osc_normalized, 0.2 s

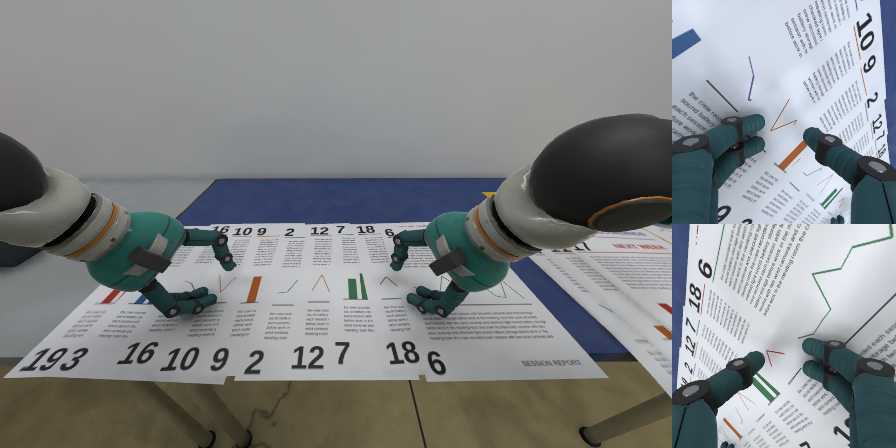R 427 -111 778, 40 27 -88, -71 -52 -48, 34, tips 0 -27 146, 12 25 147, -12 25 146. L 426 184 778, 39 -28 -88, 73 -50 48, 35, tips 0 27 146, 12 -25 146, -12 -25 146. Base. Head 0 35. Camera 195 0 1041, 82 0 -57, 0 -100 0

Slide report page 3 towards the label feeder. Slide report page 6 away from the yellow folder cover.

[-0.150, 0.029, 0.007, 0.000, 0.000, 0.000, 0.35, 0.000, 0.000, 0.000, 0.000, 0.000, 0.000, 0.000, 0.000, 0.000, -0.148, 0.024, 0.004, 0.000, 0.000, 0.000, 0.37, 0.000, 0.000, 0.000, 0.000, -0.001, 0.006, 0.000, 0.000, 0.000, 0.000, 0.000, 0.000, 0.000, 0.000]
